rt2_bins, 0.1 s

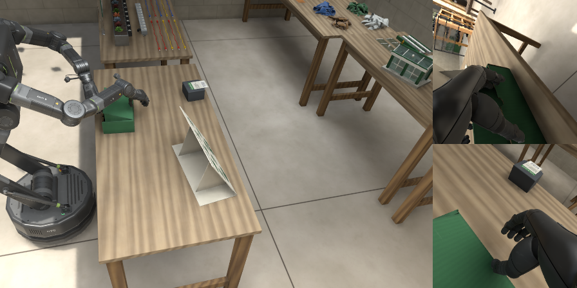R 602 -14 100, -12 24 -96, 93 37 -3, 50, tips 15 14 124, 21 79 125, 4 79 125, -13 80 122, -28 82 109. L 392 23 86, 40 -5 -92, 13 99 0, 96, tips 15 11 124, 21 -102 125, 4 -104 125, -13 -103 122, -27 -104 102. Base. Camera 454 -1591 1324, 28 66 -70, 95 -30 9

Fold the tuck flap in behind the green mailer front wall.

0 128 128 128 128 128 128 94 128 128 128 128 128 128 128 128 128 128 128 128 128 128 128 128 128 128 128 128 128 0 128 128 128 128 128 128 128 128 128 128 127 128 128 128 128 128 128 128
